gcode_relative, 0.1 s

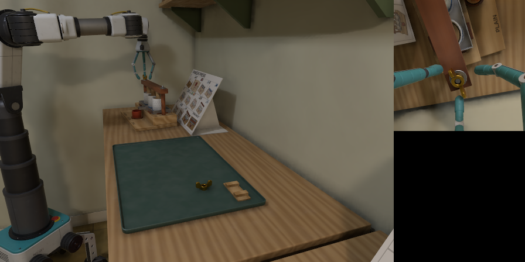R 671 -233 219, 0 0 -100, -7 100 0, 57, tips 0 -36 200, 29 17 200, -30 17 199. Base. Camera -637 -1220 426, 85 41 -32, 44 -90 1

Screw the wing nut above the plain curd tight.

G91 G1 X0.0 Y0.0 Z0.0 A0.0 B0.0 C0.0 S56.5
